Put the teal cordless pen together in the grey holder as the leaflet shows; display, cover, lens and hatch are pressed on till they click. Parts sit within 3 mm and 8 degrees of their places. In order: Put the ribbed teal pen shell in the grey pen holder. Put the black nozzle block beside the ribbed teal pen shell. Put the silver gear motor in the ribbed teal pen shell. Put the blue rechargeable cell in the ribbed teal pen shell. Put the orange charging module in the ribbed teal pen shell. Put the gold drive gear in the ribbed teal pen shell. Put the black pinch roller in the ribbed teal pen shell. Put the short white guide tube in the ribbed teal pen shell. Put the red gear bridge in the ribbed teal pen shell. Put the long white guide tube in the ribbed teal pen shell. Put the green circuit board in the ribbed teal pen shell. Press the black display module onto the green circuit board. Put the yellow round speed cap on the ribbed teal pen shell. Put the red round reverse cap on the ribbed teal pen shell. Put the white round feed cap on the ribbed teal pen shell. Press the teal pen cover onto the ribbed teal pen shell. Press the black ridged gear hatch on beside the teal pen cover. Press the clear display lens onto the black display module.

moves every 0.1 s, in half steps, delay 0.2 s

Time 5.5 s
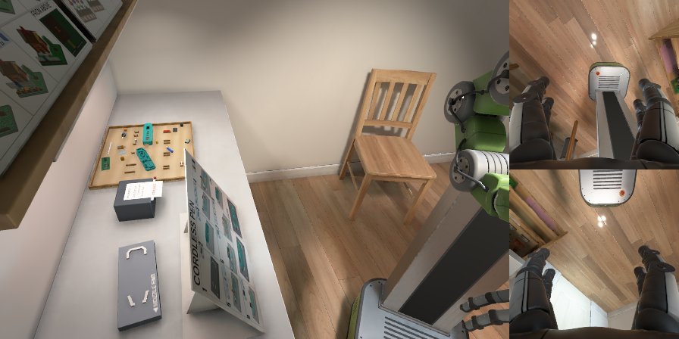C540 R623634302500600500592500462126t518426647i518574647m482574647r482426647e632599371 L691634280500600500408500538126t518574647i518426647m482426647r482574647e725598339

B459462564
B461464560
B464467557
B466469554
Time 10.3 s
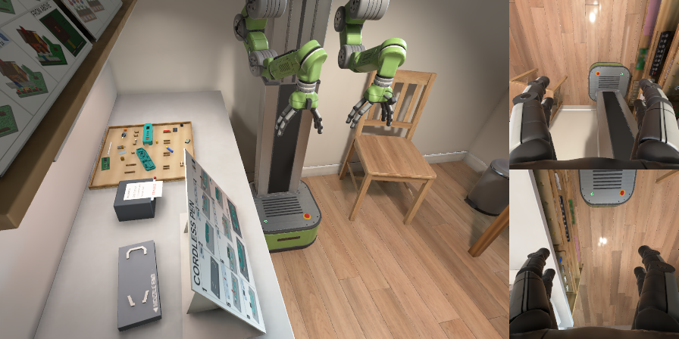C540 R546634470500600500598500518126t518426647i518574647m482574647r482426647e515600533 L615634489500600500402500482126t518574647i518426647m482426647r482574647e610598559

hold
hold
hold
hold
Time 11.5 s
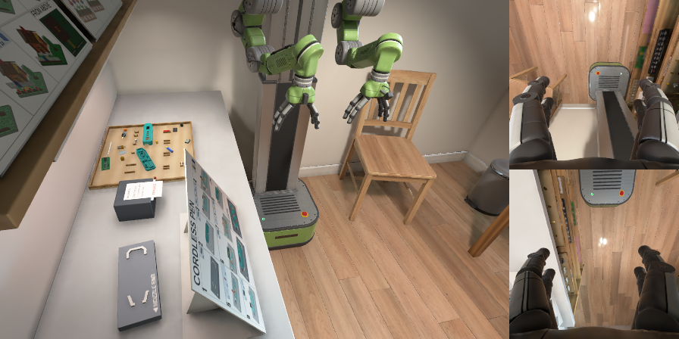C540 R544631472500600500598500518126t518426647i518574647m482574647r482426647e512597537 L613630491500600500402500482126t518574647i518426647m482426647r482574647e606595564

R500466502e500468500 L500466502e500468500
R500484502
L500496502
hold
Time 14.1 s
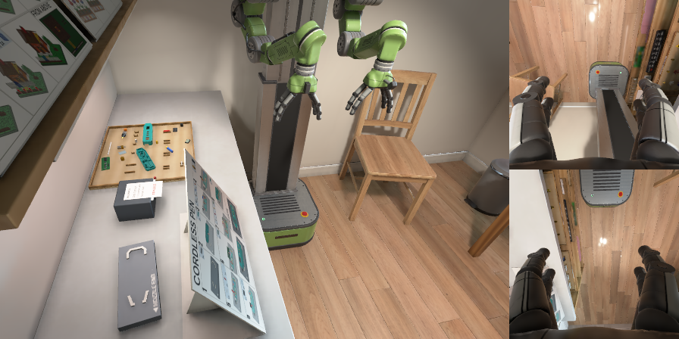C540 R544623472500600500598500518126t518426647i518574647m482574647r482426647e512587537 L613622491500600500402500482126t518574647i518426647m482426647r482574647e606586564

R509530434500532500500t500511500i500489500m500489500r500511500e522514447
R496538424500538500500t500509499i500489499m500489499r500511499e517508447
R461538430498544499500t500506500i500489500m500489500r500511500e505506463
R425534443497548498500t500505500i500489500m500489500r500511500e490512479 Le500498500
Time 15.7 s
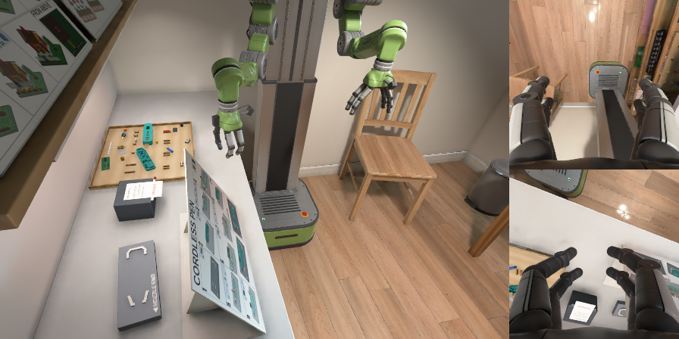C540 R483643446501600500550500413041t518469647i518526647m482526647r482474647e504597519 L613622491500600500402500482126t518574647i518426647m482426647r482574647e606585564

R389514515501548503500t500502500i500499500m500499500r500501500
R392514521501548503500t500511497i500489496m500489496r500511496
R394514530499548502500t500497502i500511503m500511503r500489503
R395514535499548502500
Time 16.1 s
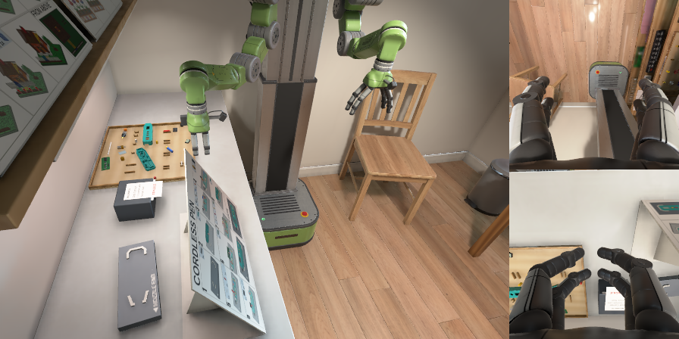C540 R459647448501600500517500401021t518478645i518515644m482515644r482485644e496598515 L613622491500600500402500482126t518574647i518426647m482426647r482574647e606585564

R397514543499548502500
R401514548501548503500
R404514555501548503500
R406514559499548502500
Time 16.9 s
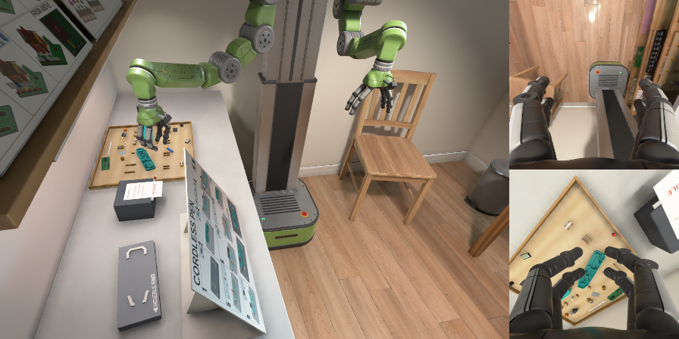C540 R419653466501600500452500412031t518476647i518523646m482523646r482477646e478599514 L613622491500600500402500482126t518574647i518426647m482426647r482574647e606585564

R429516552499538502500
R438518546501534503500
R452522534501524503500
R469526523499516502500
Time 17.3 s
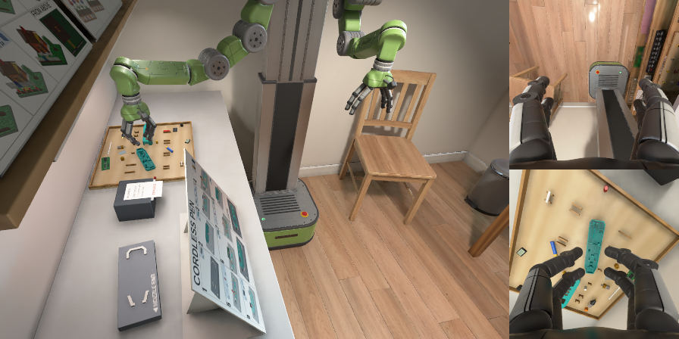C540 R401657478501600499427500432031t518476647i518523646m482523646r482477646e468597516 L613622491500600500402500482126t518574647i518426647m482426647r482574647e606585564

R484528514
R497524505
R502514501
hold
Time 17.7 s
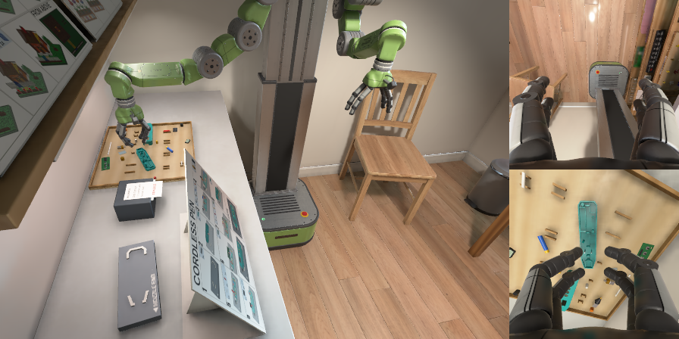C540 R393663483501600500419500442031t518476647i518523646m482523646r482477646e462596517 L613622491500600500402500482126t518574647i518426647m482426647r482574647e606585564

hold
hold
hold
hold
hold
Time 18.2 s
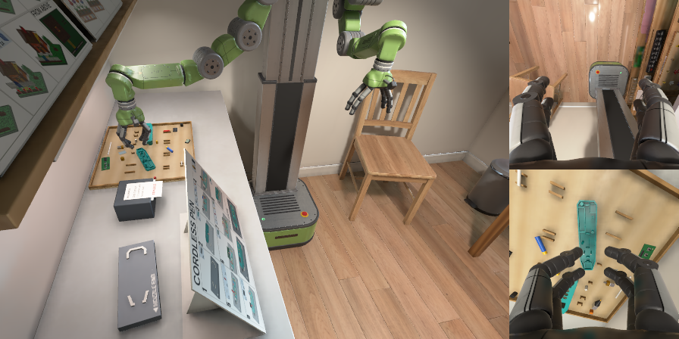C540 R393665483500600499419500442031t518476647i518523646m482523646r482477646e462596517 L613622491500600500402500482126t518574647i518426647m482426647r482574647e606585564

hold
hold
R503496502
hold
R502496504
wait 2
R514508504500502500500
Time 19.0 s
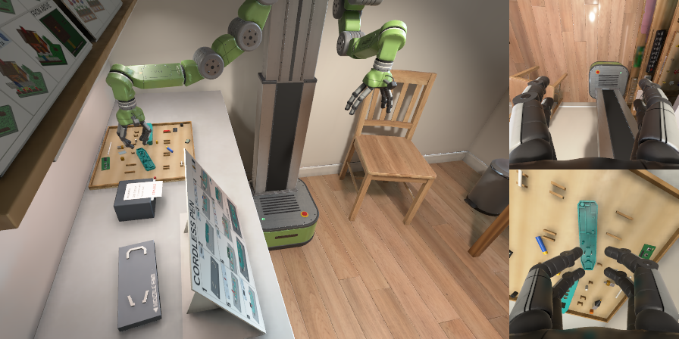C540 R393664483500600499419500442031t518476647i518523646m482523646r482477646e463596517 L613622491500600500402500482126t518574647i518426647m482426647r482574647e606585564

R526520504500504500500
R524536503503504499500
R512546503502504501500
R506548502500504500500
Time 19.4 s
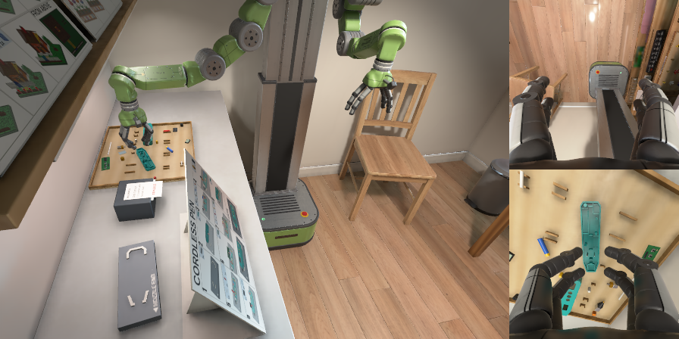C540 R395666484500600500418500443031t518476647i518523646m482523646r482477646e465598518 L613622491500600500402500482126t518574647i518426647m482426647r482574647e606585564

R502542501
R502530501500502500500
R502520504
R502508501499500502500
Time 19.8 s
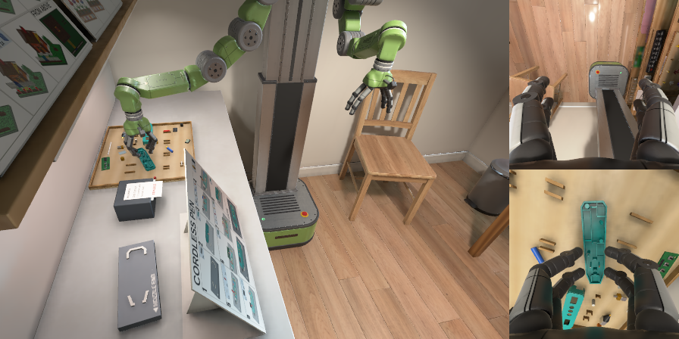C540 R397676484501600501416501445031t518476647i518523646m482523646r482477646e465599518 L613622491500600500402500482126t518574647i518426647m482426647r482574647e606585564

R502502501
hold
hold
R501498503
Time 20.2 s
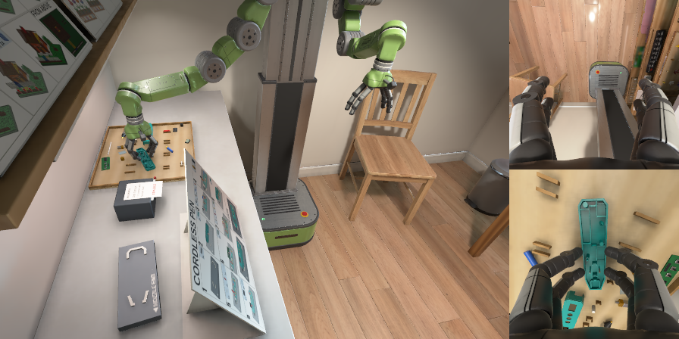C540 R397679484500600501416500446031t518476647i518523646m482523646r482477646e464600517 L613622491500600500402500482126t518574647i518426647m482426647r482574647e606585564

R501500503
R501502503
R502504501
R502504501
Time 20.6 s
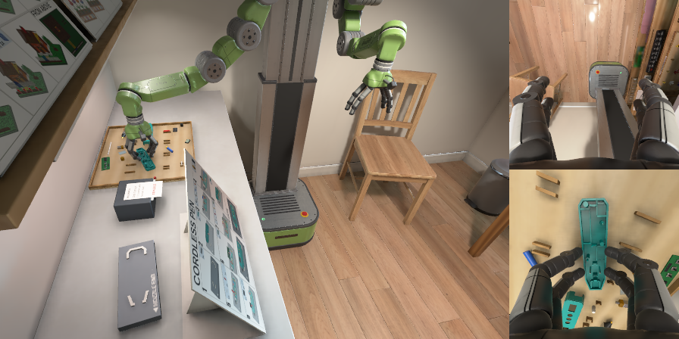C540 R397680484500600501416500446031t518476647i518523646m482523646r482477646e464600517 L613622491500600500402500482126t518574647i518426647m482426647r482574647e606585564

R503504502
hold
hold
R502504501
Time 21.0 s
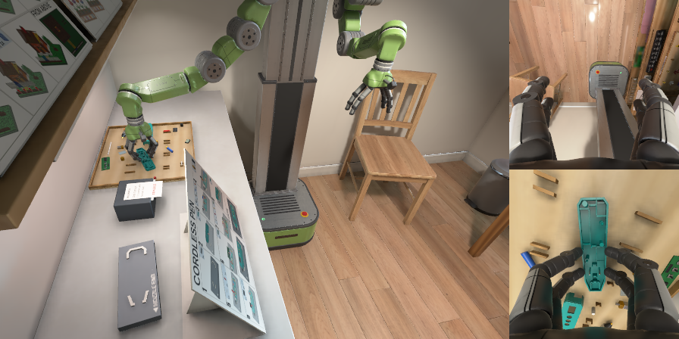C540 R397681484500600500416500445031t518476647i518523646m482523646r482477646e464600517 L613622491500600500402500482126t518574647i518426647m482426647r482574647e606585564

Ri500500501m500500501
hold
Rt500501500
hold
Rm500501500
Ri500501500
R505502503t500502500i500498500m500498500r500502500
Rt500505498i500492498m500492498r500507498
Rt500506498i500490497m500490497r500508498
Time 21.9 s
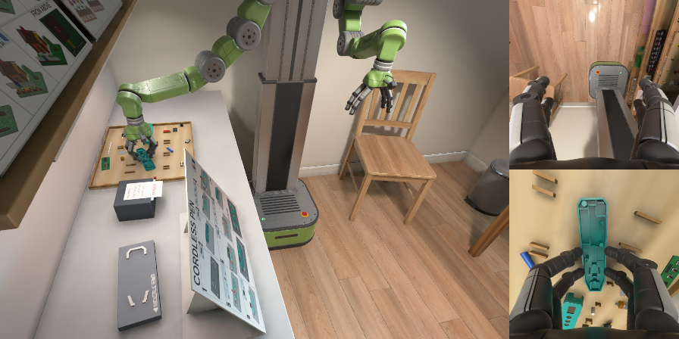C540 R397681484500600500416500446031t518476647i518523647m482523647r482476646e464599517 L613622491500600500402500482126t518574647i518426647m482426647r482574647e606585564

Rt500506498r500508498
Rt500505499i500491497m500491497r500508498
hold
hold
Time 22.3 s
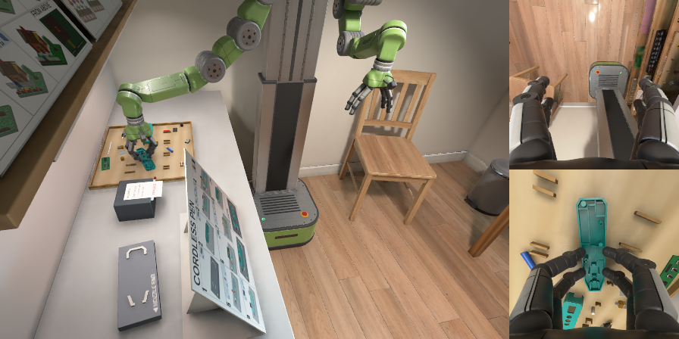C540 R397680484500600500416500445023t518481645i518520646m482520646r482479646e464600517 L613622491500600500402500482126t518574647i518426647m482426647r482574647e606585564

R503504502e497494498
hold
hold
hold
hold
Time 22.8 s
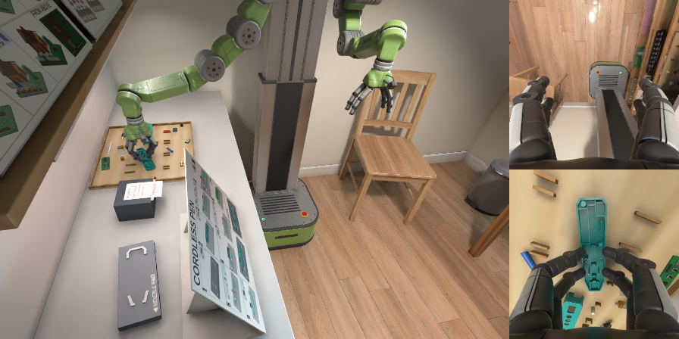C540 R397680484500600501416500445023t518481645i518520646m482520646r482478646e464599517 L613622491500600500402500482126t518574647i518426647m482426647r482574647e606585564

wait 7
R505494503
R505482503
R502466501
R502456501
R502450501
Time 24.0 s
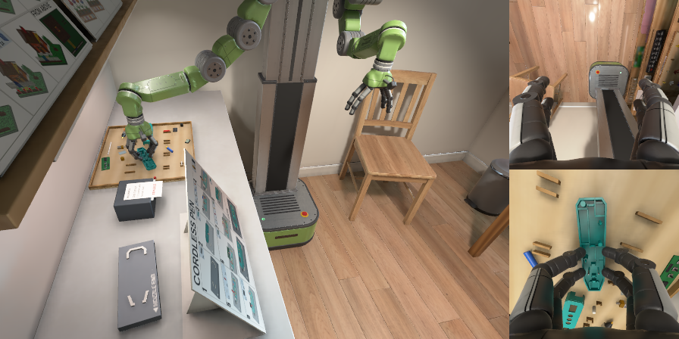C540 R397680484500600501416501445023t518481646i518519646m482520646r482478646e465599518 L613622491500600500402500482126t518574647i518426647m482426647r482574647e606585564

R502452501
R502470501
hold
hold
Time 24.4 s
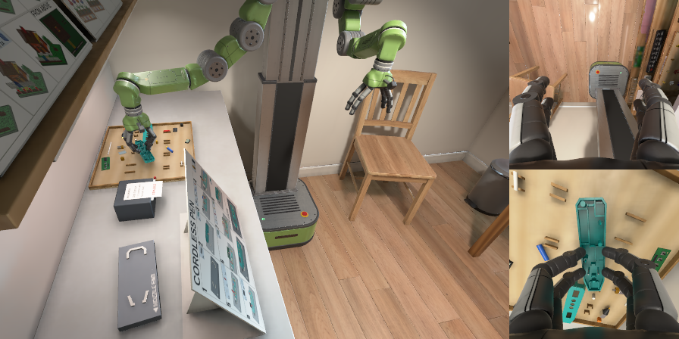C540 R397671484500600500416500445023t518481646i518519646m482519646r482478646e466599518 L613622491500600500402500482126t518574647i518426647m482426647r482574647e606585564

hold
hold
R502496501500496500500
R502492494500482500500
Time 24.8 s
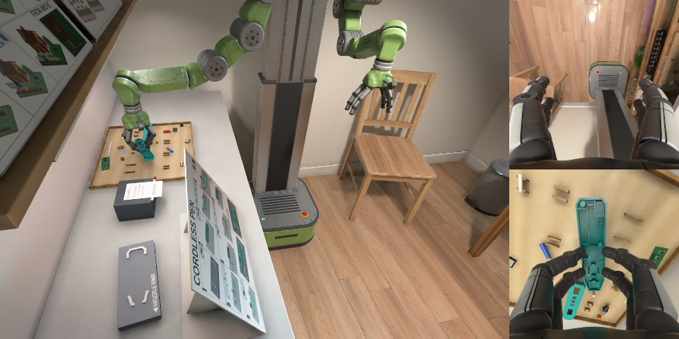C540 R397669484500600500416500446023t518481646i518519646m482519646r482478646e466599518 L613622491500600500402500482126t518574647i518426647m482426647r482574647e606585564

R504486483500466500500e496484491 Le500502500
R506480475500450500500
R508474469500434500500
R511470464498422499500
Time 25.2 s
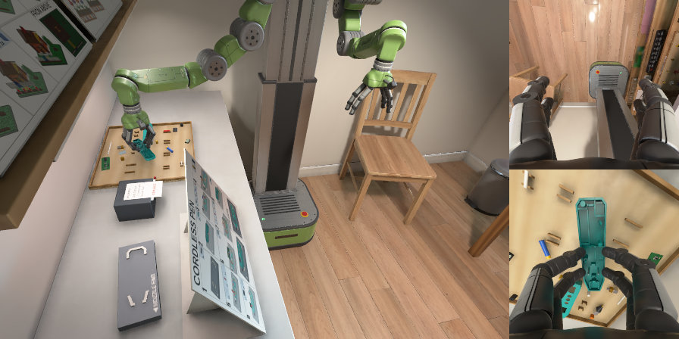C540 R397667482500600501424500435023t518481646i518519646m482519646r482478646e466597517 L613622491500600500402500482126t518574647i518426647m482426647r482574647e606585564

R515464462498416499500
R519462462500414500500
R523462465500416500500
R522466469500420500500
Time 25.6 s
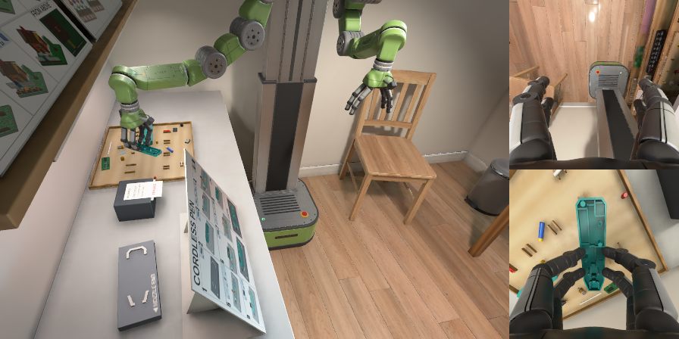C540 R399661474500600500468500405023t518481646i518519646m482519646r482478646e466594514 L613622491500600500402500482126t518574647i518426647m482426647r482574647e606585564

R522468473498430499500
R519474481498446499500
R514482490500462500500
R508490495500480500500
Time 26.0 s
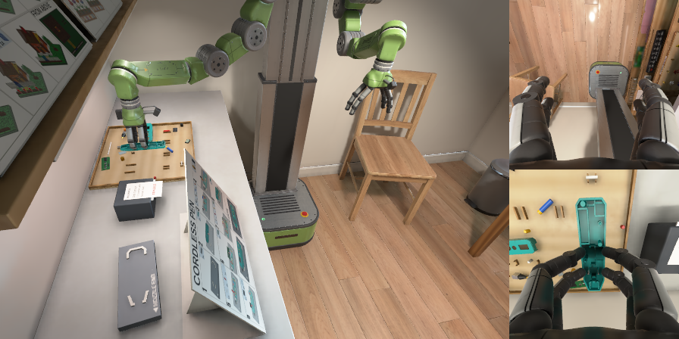C540 R403655468500600500520500402023t518481646i518519646m482519646r482478646e467592511 L613622491500600500402500482126t518574647i518426647m482426647r482574647e606585564

hold
hold
hold
B503500500
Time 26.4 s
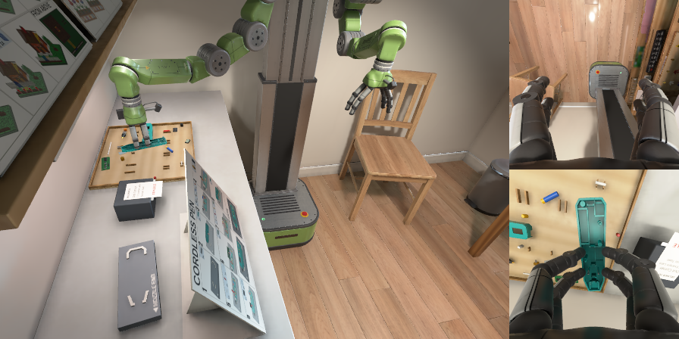C540 R405652465500600500543500409023t518481646i518519646m482519646r482478646e468591510 L613622491500600500402500482126t518574647i518426647m482426647r482574647e606585564

B510500501
B518499501
B526499501
B534498502
B541498503
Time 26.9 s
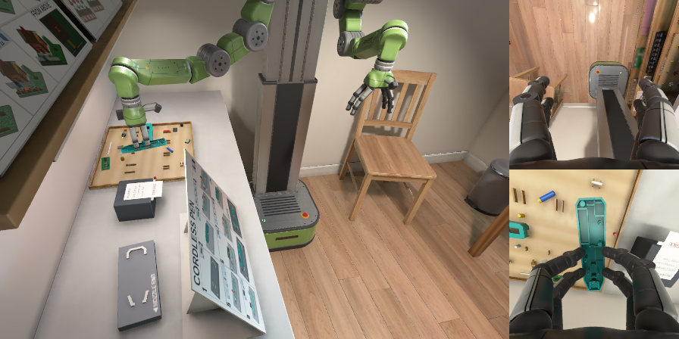C540 R406652463500600499542499409023t518481646i518519646m482519646r482478646e469591507 L613622489500600499402500482126t518574647i518426647m482426647r482574647e607585560

B547498503
B551498502
B555498503
B558498503
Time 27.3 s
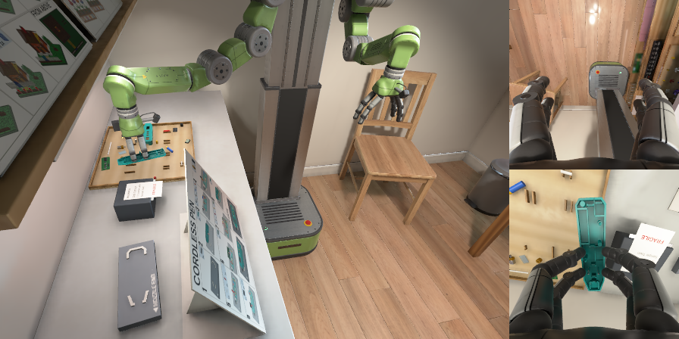C540 R409652444500600500543500410023t518481646i518519646m482519646r482478646e472591490 L616622472500600500402500481126t518574647i518426647m482426647r482574647e609585544

B559497503
B560497503
B559498504
B557498504
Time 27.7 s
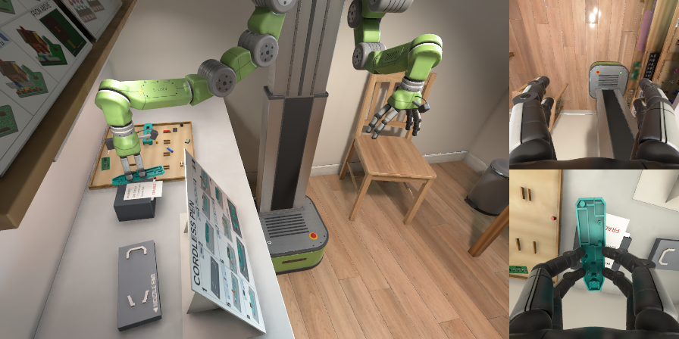C540 R413652422500600500544500410023t518481646i518519646m482519646r482478646e476591465 L620622452500600500402500480126t518574647i518426647m482426647r482574647e613585520

B554498503
B551498503
B545498502
B538498502
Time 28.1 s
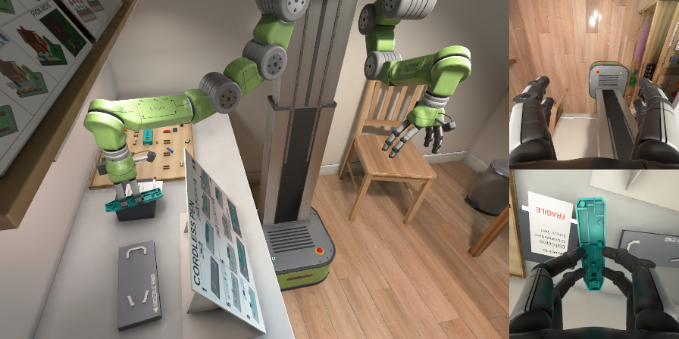C540 R419652393500600500545500411023t518481646i518519646m482519646r482478646e481591440 L626623424500600500402500479126t518574647i518426647m482426647r482574647e617585497

B531498502
B524499502
B517499501
R503496507 B508500500
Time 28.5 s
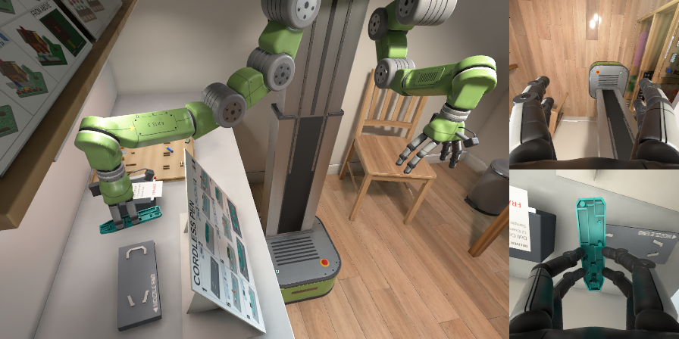C540 R423652375500600500545500411023t518481646i518519646m482519646r482478646e484591423 L629623408500600500402500478126t518574647i518426647m482426647r482574647e620585481

hold
hold
hold
hold
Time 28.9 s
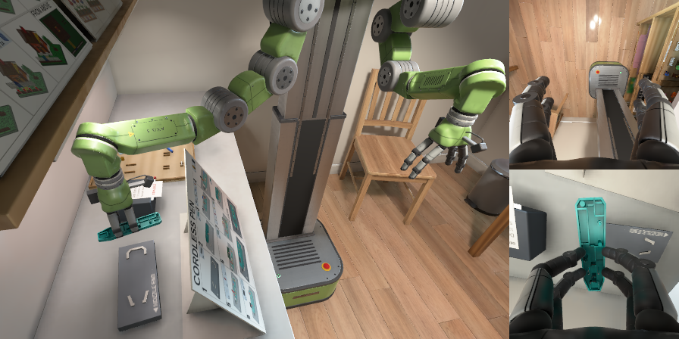C540 R424652371500600500545500411023t518481646i518519646m482519646r482478646e485591419 L630623404500600500402500478126t518574647i518426647m482426647r482574647e621585477

hold
hold
hold
hold
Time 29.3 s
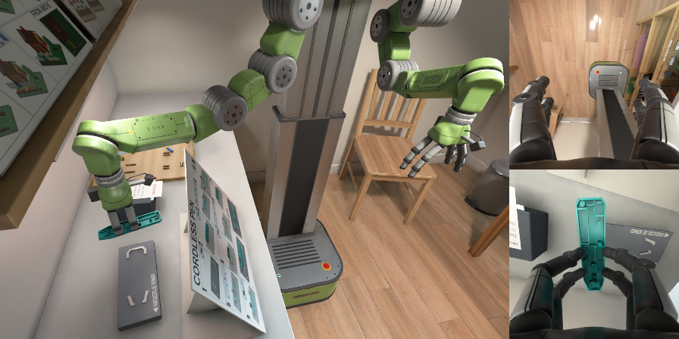C540 R424652372500600500545500411023t518481646i518519646m482519646r482478646e485591418 L630622405500600500402500478126t518574647i518426647m482426647r482574647e621585476

hold
hold
R509498484500476500500
R515498467500450500500
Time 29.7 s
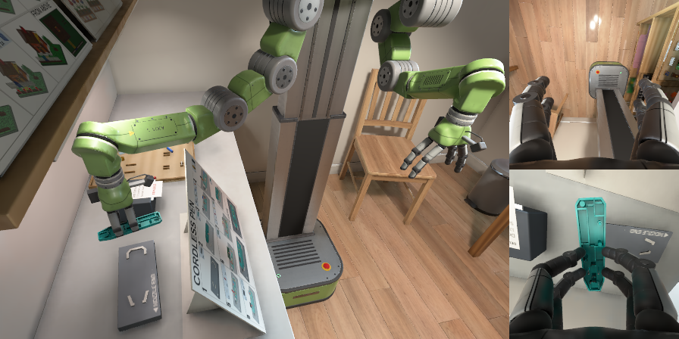C540 R424652371500600500545500411023t518481646i518519646m482519646r482478646e485591418 L630622404500600500402500478126t518574647i518426647m482426647r482574647e621585476

R518498459500440500500
R518498459500440500500
R517498461499440502500
R517500461497440501500
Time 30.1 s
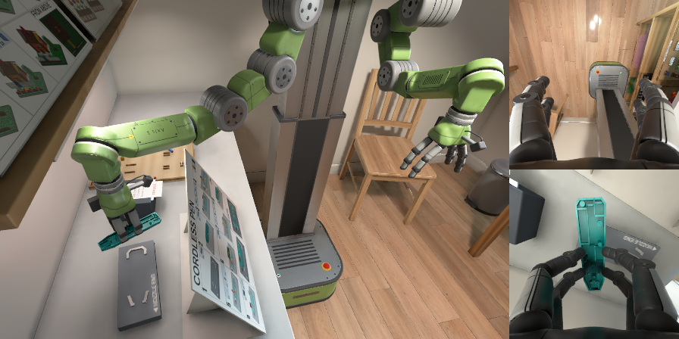C540 R426652366500600500569500427023t518481646i518519646m482519646r482478646e485589415 L630622404500600500402500478126t518574647i518426647m482426647r482574647e621585476

R518508464498442499500
R514514466500442500500
R512526472499440502500
R510532478497440501500
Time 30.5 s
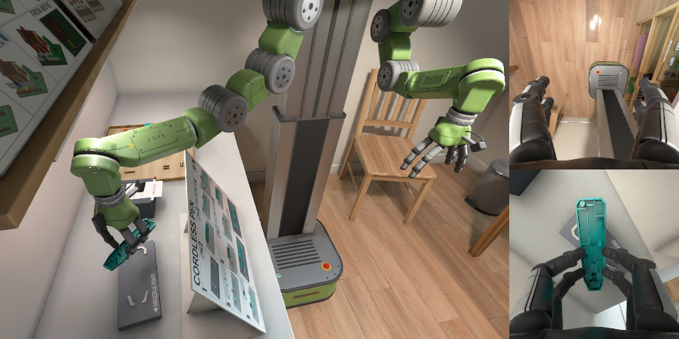C540 R429653357501600500593499464023t518481646i518519646m482519646r482478646e485587410 L630622404500600500402500478126t518574647i518426647m482426647r482574647e621585477

R508538488497442501500
R503538495499444502500
R504542501500454500500
R502540501499466502500
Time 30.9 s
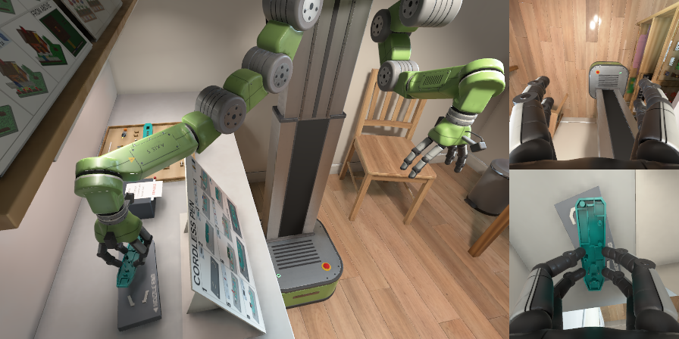C540 R431659352501600500600499502022t518481646i518519646m482519646r482478646e484586407 L630622404500600500402500478126t518574647i518426647m482426647r482574647e621585477

R501534503499482502500
R503524502
R502512504
R502504504
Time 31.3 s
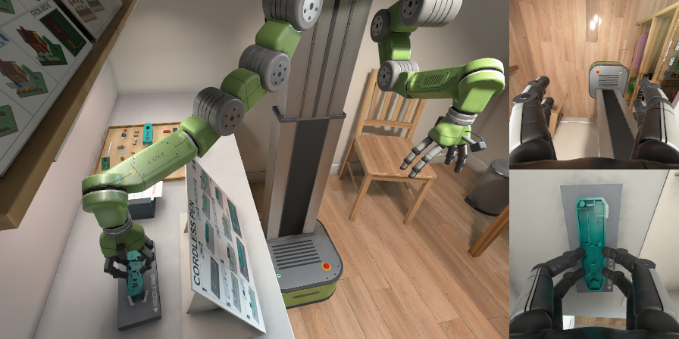C540 R431669351501600500595499532022t518481646i518519646m482519646r482478646e483586405 L630622404500600500402500478126t518574647i518426647m482426647r482574647e621585477

hold
hold
R502502501
R503508499498502499500
R503514499
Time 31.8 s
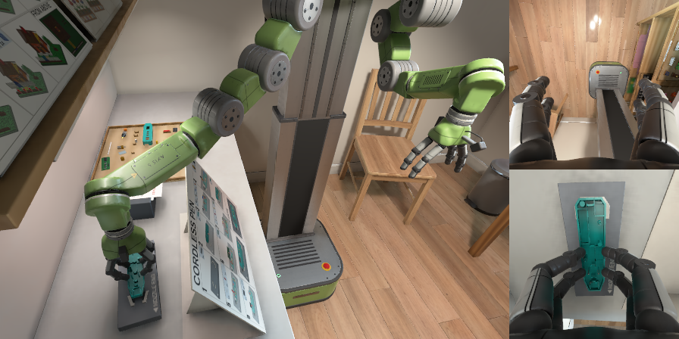C540 R432671351500600500595500533022t518481646i518519646m482519646r482479646e483586405 L630622404500600500402500478126t518574647i518426647m482426647r482574647e621585477

R502516501499502502500
R502512501
R502506501500502500500
hold
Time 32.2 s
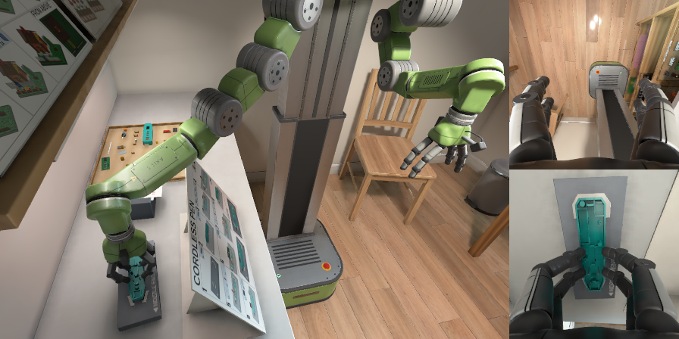C540 R432674351501600500595500532022t518481646i518519646m482519646r482479646e482586404 L630622404500600500402500478126t518574647i518426647m482426647r482574647e621585477

hold
hold
hold
hold
R504498498499500502500
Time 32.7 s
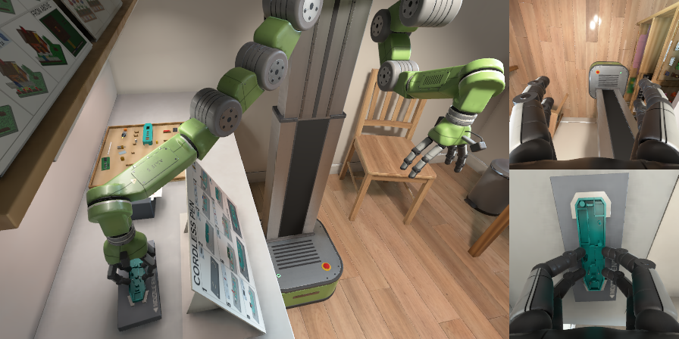C540 R432676351501600500595499531023t518480646i518519646m482519646r482478646e481586403 L630622404500600500402500478126t518574647i518426647m482426647r482574647e621585477

R505498496
R506498495
R506498495
hold
hold
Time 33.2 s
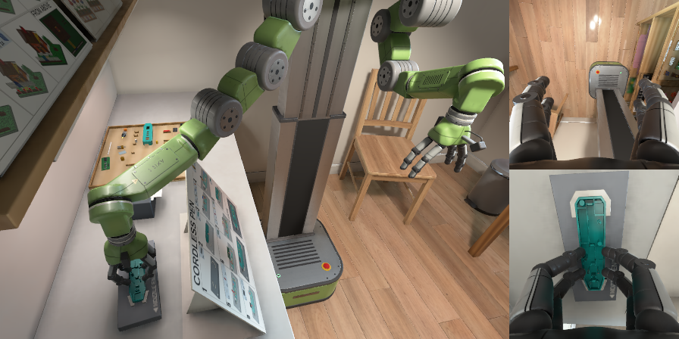C540 R432676350500600499595500531023t519480646i518519646m482519646r482478646e482586403 L630622404500600500402500478126t518574647i518426647m482426647r482574647e621585476

hold
hold
hold
R505496496500498500500
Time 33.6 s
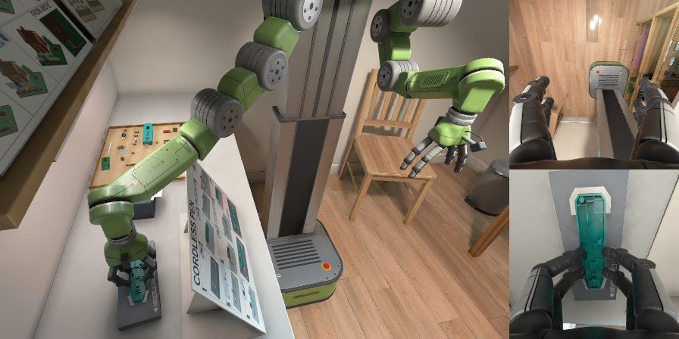C540 R432676350500600499595500531023t519480646i518519646m482519646r482478646e482586403 L630622404500600500402500478126t518574647i518426647m482426647r482574647e621585476

R507498493
R507500493
R505506496
R505508496
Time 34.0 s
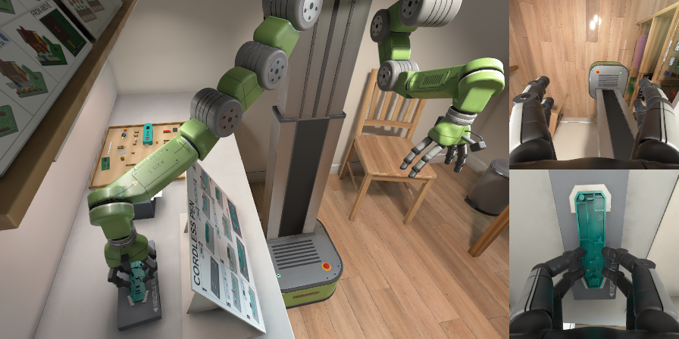C540 R433676349500600500595500531023t519480646i518519646m482519646r482478646e482585402 L630622405500600500402500478126t518574647i518426647m482426647r482574647e621585476

R504508498
hold
R507508497500500500500
hold
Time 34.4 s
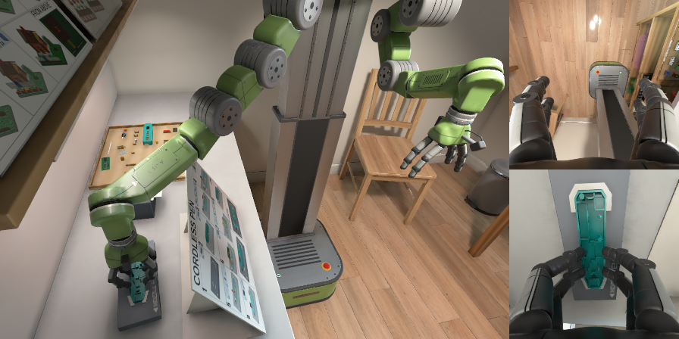C540 R432676349500600499595501531023t519480646i518519646m482520646r482478646e481585401 L630622405500600500402500478126t518574647i518426647m482426647r482574647e621585476

hold
hold
R507502497
R507498497
R505494496
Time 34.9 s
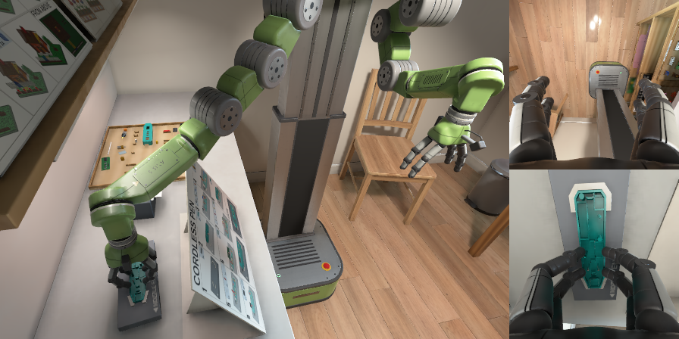C540 R433676349499600499595501531023t519480646i518519646m482520646r482478646e481585402 L630622405500600500402500478126t518574647i518426647m482426647r482574647e621585476

R505490496
hold
hold
hold
